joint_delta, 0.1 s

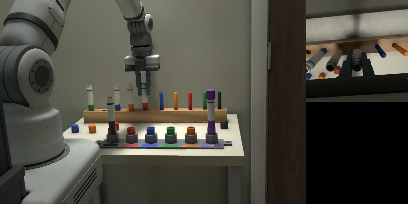R joints 13 38 95 0 48 -13, 617 -134 106, 0 0 -100, 0 -100 0, 18. Torso joints 536. Base. Camera -590 -374 353, 96 17 -23, 16 -99 -5

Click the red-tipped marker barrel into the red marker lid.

R500478490500532500492 B500500500
